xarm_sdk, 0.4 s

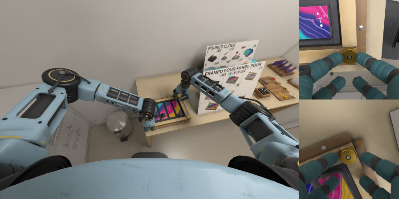R 526 -216 44, -1 0 -100, -16 -99 0, 28, tips 19 -22 131, 19 22 131, -19 22 131, -19 -22 131. L 323 8 44, 0 0 -100, -99 -16 0, 15, tips 19 16 132, 19 -16 132, -19 -13 131, -19 13 131. Base. Head 0 57. Camera 123 -1 647, 54 0 -84, 0 -100 0
right.set_servo_cartesian([526.5, -216.0, 43.7, 179.9, 0.5, -9.1])
right.set_gripper_position(213)
right.move_thumb(18.5, -21.9, 130.7)
right.move_index(18.6, 22.4, 131.2)
right.move_middle(-18.6, 22.1, 131.0)
right.move_ring(-18.6, -22.2, 130.9)
left.set_servo_cartesian([323.0, 7.8, 44.0, -179.9, 0.1, -80.9])
left.set_gripper_position(118)
left.move_thumb(18.9, 15.9, 131.8)
left.move_index(18.6, -15.7, 132.2)
left.move_middle(-18.6, -12.6, 131.0)
left.move_ring(-18.6, 12.7, 130.8)
base.move(0.0, 0.0, 0.0)
head.move(0.1, 57.3)

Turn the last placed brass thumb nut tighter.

right.set_servo_cartesian([526.8, -216.1, 43.3, 179.9, 0.5, -9.1])
right.move_thumb(18.9, -22.1, 131.3)
right.move_index(18.6, 22.2, 131.2)
right.move_middle(-18.6, 22.3, 131.1)
right.move_ring(-18.6, -22.9, 131.0)
left.set_servo_cartesian([323.6, 8.3, 43.1, -180.1, 0.1, -82.0])
left.set_gripper_position(0)
left.move_thumb(18.9, 1.6, 124.0)
left.move_index(18.6, 8.4, 119.4)
left.move_middle(-18.6, 6.9, 119.9)
left.move_ring(-18.6, -6.8, 120.2)
base.move(-0.1, 0.2, 0.0)
head.move(0.2, 57.3)
